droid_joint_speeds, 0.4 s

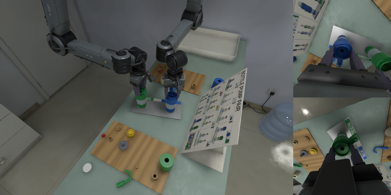R joints -10 21 -50 110 -62 -84 -106, 147 -56 146, 0 0 -100, -65 76 0, 50. L joints -14 11 -50 105 69 -86 141, 231 91 146, 0 0 -100, -35 -94 0, 50. Torso joints 689. Base. Camera 691 -166 724, -63 16 -76, 30 95 -4

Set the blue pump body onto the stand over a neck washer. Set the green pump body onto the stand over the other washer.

[-0.05, 0.01, 0.01, 0.03, 0.24, -0.02, 0.28, 0.65, -0.02, 0.04, 0.03, 0.03, -0.26, -0.01, -0.31, 0.66, -0.001, 0.000, 0.000, 0.000]
